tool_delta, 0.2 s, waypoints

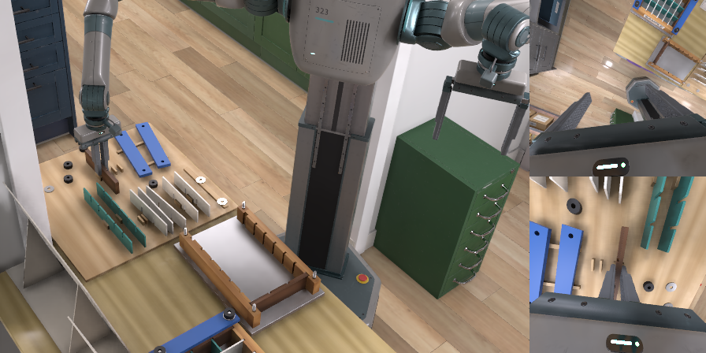R -392 1417 1662, 0 100 0, -78 0 -63, 11. L 486 866 1171, 0 100 0, -96 0 28, 128. Base. Camera 2320, 5 65 76, 100 -7 0

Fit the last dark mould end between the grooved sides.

R500499491500500500489 L500500500500500500500 B500500500
